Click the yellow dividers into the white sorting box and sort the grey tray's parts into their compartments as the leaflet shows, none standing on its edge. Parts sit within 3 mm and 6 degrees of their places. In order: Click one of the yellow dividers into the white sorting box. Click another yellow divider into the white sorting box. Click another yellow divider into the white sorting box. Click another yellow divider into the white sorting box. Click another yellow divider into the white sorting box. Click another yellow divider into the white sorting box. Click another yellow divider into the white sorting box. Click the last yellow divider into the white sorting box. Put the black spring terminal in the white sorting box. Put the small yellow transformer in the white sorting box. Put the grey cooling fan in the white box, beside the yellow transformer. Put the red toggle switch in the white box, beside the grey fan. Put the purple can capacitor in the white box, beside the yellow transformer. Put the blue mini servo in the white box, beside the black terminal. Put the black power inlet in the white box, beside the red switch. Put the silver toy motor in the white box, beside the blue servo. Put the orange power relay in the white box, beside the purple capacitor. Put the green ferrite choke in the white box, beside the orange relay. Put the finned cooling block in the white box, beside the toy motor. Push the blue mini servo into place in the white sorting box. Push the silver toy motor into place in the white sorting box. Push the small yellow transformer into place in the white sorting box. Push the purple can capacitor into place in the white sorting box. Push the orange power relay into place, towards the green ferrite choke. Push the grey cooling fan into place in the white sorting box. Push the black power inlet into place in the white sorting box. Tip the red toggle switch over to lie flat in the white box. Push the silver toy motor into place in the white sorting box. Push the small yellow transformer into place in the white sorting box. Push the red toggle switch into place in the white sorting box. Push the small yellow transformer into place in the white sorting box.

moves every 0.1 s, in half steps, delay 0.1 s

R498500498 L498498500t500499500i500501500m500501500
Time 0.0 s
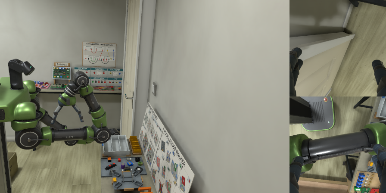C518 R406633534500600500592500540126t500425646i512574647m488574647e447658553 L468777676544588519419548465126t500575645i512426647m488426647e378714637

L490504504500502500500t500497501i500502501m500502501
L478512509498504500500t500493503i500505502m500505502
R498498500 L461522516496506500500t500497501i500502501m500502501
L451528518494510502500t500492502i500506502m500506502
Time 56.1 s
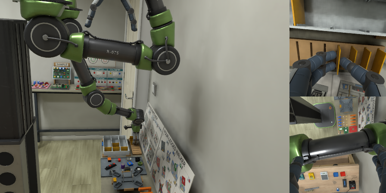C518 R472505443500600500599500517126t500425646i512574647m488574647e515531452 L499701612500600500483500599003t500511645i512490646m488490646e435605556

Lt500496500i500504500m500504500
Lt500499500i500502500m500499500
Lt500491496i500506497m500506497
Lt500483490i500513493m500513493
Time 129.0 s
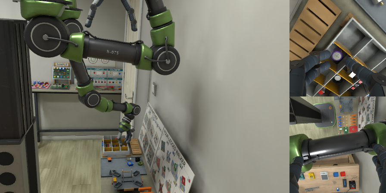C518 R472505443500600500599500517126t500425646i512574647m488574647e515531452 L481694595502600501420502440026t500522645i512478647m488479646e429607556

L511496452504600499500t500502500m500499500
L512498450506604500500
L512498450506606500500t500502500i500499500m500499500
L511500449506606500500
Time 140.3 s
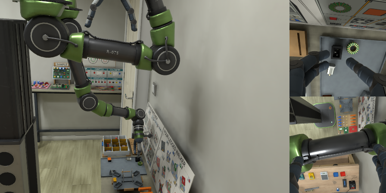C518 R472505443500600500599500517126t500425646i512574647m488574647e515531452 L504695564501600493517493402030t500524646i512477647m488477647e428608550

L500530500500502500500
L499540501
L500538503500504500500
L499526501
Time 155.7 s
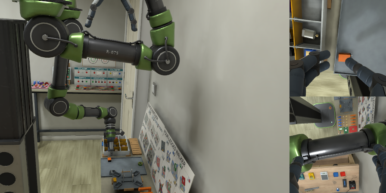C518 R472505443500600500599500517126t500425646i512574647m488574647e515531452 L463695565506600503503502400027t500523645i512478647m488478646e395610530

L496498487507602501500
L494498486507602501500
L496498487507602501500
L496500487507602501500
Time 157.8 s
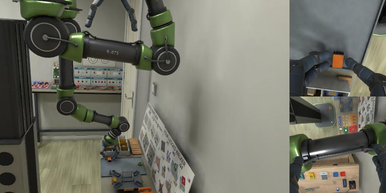C518 R472505443500600500599500517126t500425646i512574647m488574647e515531452 L462704560500600500403500476027t500523645i512478647m488478646e404612539

L499500499500500500500
Lt500497500i500504500m500504500
Lt500496500i500505500
Lm500504500
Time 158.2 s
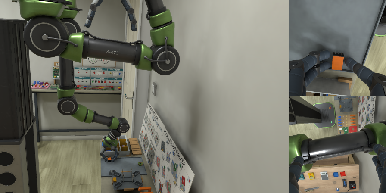C518 R472505443500600500599500517126t500425646i512574647m488574647e515531452 L462705560500600500403500476025t500521645i512479647m488480646e405612539

Lt500496500i500505500m500504500
Lt500496500i500505500m500504500
L497500500i500505500m500504500
Lt500499500i500501500m500501500
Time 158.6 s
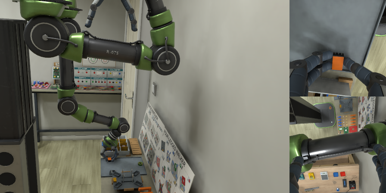C518 R472505443500600500599500517126t500425646i512574647m488574647e515531452 L462705560500600500403500476017t500518646i512483647m488484647e405611539

Lt500497499i500503499m500503499
Lt500493497i500506497m500505498
Lt500492496i500507497m500506497
Lt500492497m500506498
Li500507498m500507498
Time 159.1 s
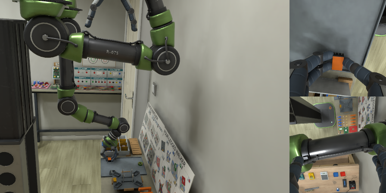C518 R472505443500600500599500517126t500425646i512574647m488574647e515531452 L462705560500600500403500476015t500517644i512484646m488484646e405612539

hold
hold
L499478499501500496500
L499458504503500491500
L506444525504502490500
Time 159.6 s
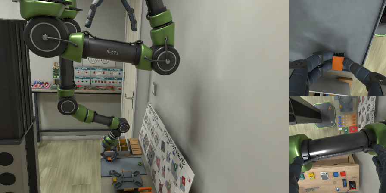C518 R472505443500600500599500517126t500425646i512574647m488574647e515531452 L462703560501600501403502476015t500517645i512484646m488484646e402611538

L516444555504502490500
L529462593503504494500
L540482621503504500500
L545496637501504504500
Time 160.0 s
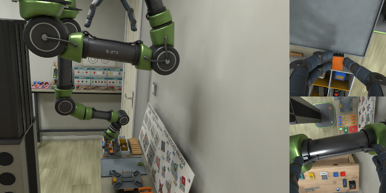C518 R471505443500600500599500517126t500425646i512574647m488574647e515531452 L465695571507600502403507478015t500517645i512484646m488484646e406612539

L546498641501504507500
L542498640501506507500
L539498631
L533500611501504504500
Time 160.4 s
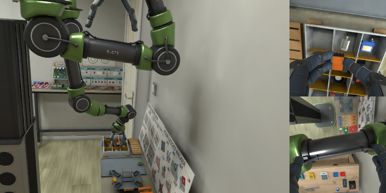C518 R472505443500600500599500517126t500425646i512574647m488574647e515531452 L474695596503600502402503480015t500517645i512484646m488484646e424609553

L526502585501504504500
L517512554
L507520527
L501518510
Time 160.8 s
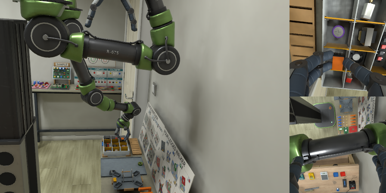C518 R472505443500600500599500517126t500425646i512574647m488574647e515531452 L478696611501600502402501482015t500517645i512484646m488484646e435604563

hold
hold
hold
hold
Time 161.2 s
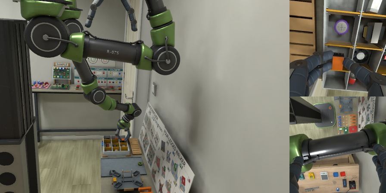C518 R472505443500600500599500517126t500425646i512574647m488574647e515531452 L478698612501600502402502482015t500517645i512484646m488484646e435603564

hold
L500498497
hold
L500498497
hold
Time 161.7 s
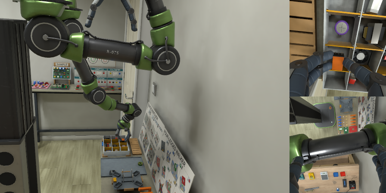C518 R472505443500600500599500517126t500425646i512574647m488574647e515531452 L479698612501600502402502482015t500517645i512484646m488484646e436603564

hold
L497498497494502497500
L497496497489502494500t500494498i500505498m500505498
L497496497489502494500t500498500i500502500m500502500
Lt500501500i500499500m500499500
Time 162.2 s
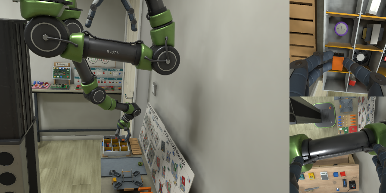C518 R472505443500600500599500517126t500425646i512574647m488574647e515531452 L479698611503600497401503483016t500517645i512484646m488484646e435603565

Lt500502500i500498500m500498500
L499498499t500503500i500497500m500497500
hold
Lt500502500
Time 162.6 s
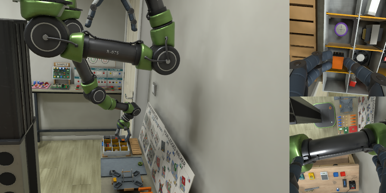C518 R472505443500600500599500517126t500425646i512574647m488574647e515531452 L479698611504600497401503484021t500520645i512481647m488481647e435603565

hold
L497496497500502500500
L501484490500506500500t500502500
L507472479501518499500t500503500i500499500m500499500
L527474450503546500500t500501500i500498500m500498500
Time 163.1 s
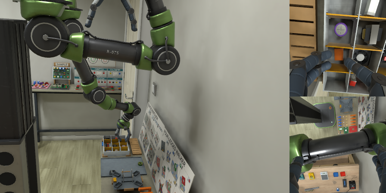C518 R472505443500600500599500517126t500425646i512574647m488574647e515531452 L479697611504600496401503486023t500521645i512481647m488481647e434604563

L542484421504574499500t500501501i500497500m500497500
L554494396506594500500t500501501
L560498385506604500500t500502501i500498500m500497500
L563500382504608499500t500502500
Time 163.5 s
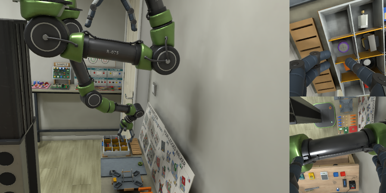C518 R472505443500600500599500517126t500425646i512574647m488574647e515531452 L485694599503600497403503524027t500523645i512478647m488478647e431607555

L563500382504610499500t500502500i500498500
L561500384503610500500
L560500385503608500500t500501500i500498500m500499500
L559500389501604499500t500501500
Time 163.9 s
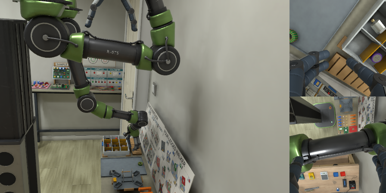C518 R472505443500600500599500517126t500425646i512574647m488574647e515531452 L499694575501600499448501585031t500525646i512476647m488476647e427609543

L553500398501596499500t500501500m500499500
L543500416501578499500
L532498439500556500500
L517498466500532500500
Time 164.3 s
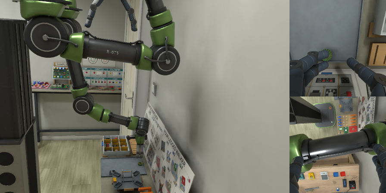C518 R472505443500600500599500517126t500425646i512574647m488574647e515531452 L508695558500600500502500600033t500526646i512475647m488476647e426609539

L506498486499514499500
L500500497
hold
hold
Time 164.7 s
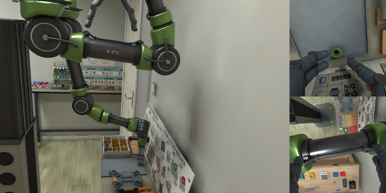C518 R472505443500600500599500517126t500425646i512574647m488574647e515531452 L510695555500600500512500599033t500526646i512475647m488475647e426609539

hold
hold
hold
L499498501
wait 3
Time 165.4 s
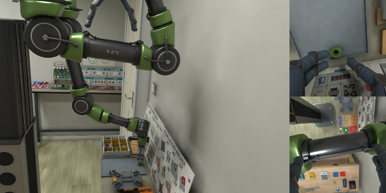C518 R472505443500600500599500517126t500425646i512574647m488574647e515531452 L510695555500600500511500599033t500526646i512475647m488475647e426610539

L497510497
L497524494
L496536493
L497542494
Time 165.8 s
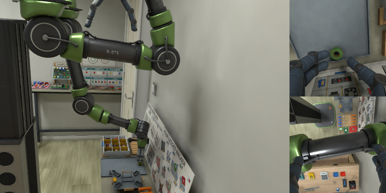C518 R472505443500600500599500517126t500425646i512574647m488574647e515531452 L509698554500600500511500599033t500526646i512475647m488475647e427609539

L497540497
L497532500
L499518501
hold
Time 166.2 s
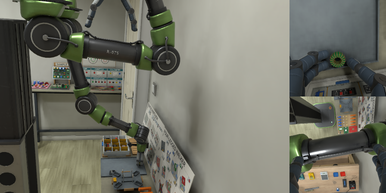C518 R472505443500600500599500517126t500425646i512574647m488574647e515531452 L509705554500600500511500599033t500526646i512475647m488475647e430608539

hold
Lt500495500i500505500m500505500
Li500506500m500506500
Lt500494500
Lt500494500i500506500m500506500
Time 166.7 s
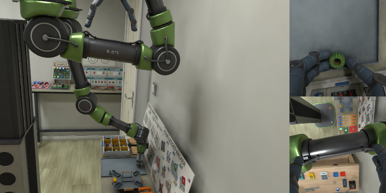C518 R472505443500600500599500517126t500425646i512574647m488574647e515531452 L509705554500600500511500599026t500522646i512479647m488479647e431608539

Lt500499500i500506500m500501500
Lt500498499i500502499m500502499
Lt500494498i500503498m500505498
Lt500490497i500505498m500507498
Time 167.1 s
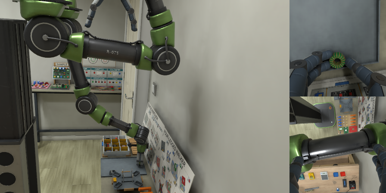C518 R472505443500600500599500517126t500425646i512574647m488574647e515531452 L509705554500600500511500599023t500522646i512482647m488480647e431608539

Lt500489497i500506498m500508498
hold
Lt500491497i500507498
hold
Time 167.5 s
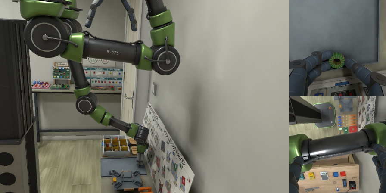C518 R472505443500600500599500517126t500425646i512574647m488574647e515531452 L509705554500600500511500599021t500520646i512482647m488481647e431608539

hold
L499480499
L497462503
L489444520500498500500
L478442545500496500500
L461458579501490501500
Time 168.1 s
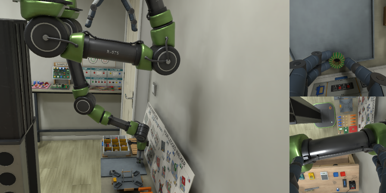C518 R472505443500600500599500517126t500425646i512574647m488574647e515531452 L508698556500600500511500599021t500520646i512482647m488481647e425610540

L448478606500488500500
L440494623500486500500
L439498628500486500500
L437498629503484500500
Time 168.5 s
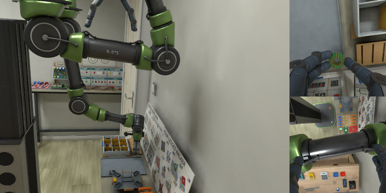C518 R472505443500600500599500517126t500425646i512574647m488574647e515531452 L500694575500600499503501600021t500520646i512482647m488481647e418611542

L439498628503484500500
L439500628503484500500
L439498628503486500500
L440498626503486500500
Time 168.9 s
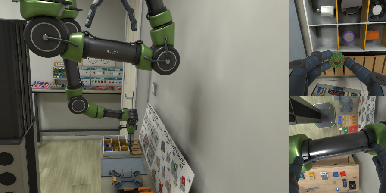C518 R472505443500600500599500517126t500425646i512574647m488574647e515531452 L489694599500600499493501600021t500520646i512482647m488481647e416611545

L443498621503486500500
L451500604503488500500
L461502582501490501500
L475510554
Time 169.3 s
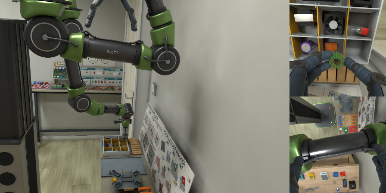C518 R472505443500600500599500517126t500425646i512574647m488574647e515531452 L479694620500600500485500599021t500520646i512482647m488481647e419610550

L485516530
L492514511
hold
L497500500501498499500
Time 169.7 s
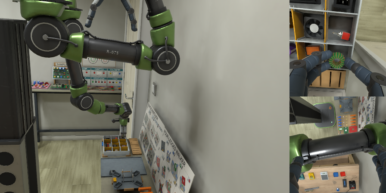C518 R472505443500600500599500517126t500425646i512574647m488574647e515531452 L476697625500600500484500599021t500520646i512481647m488481647e420610553

L499498499
hold
hold
hold
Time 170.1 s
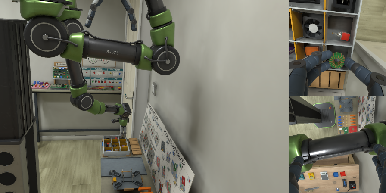C518 R472505443500600500599500517126t500425646i512574647m488574647e515531452 L476697625500600500483500599021t500520646i512481647m488481647e420610553

L497498500t500494498i500505499m500507498
Lt500498499i500502499m500502499
Lt500501500i500499500m500499500
Lt500502500i500498500m500498500
Lt500503500i500497500m500497500
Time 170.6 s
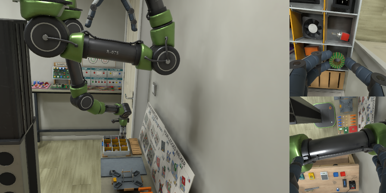C518 R472505443500600500599500517126t500425646i512574647m488574647e515531452 L476697626500600500483500599024t500521646i512480647m488480647e420610553

Lt500503500i500497500m500497500
Lt500503500
Lt500503500
L497496497500498500500i500499500m500499500
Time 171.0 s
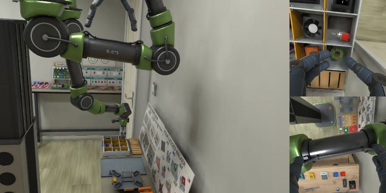C518 R472505443500600500599500517126t500425646i512574647m488574647e515531452 L476697625500600500483500599029t500523645i512477647m488476647e420610553

L497486492500492500500t500503500
L497478477501482499500
L494480449503460494500t500500501
L492488419504434490500t500499500
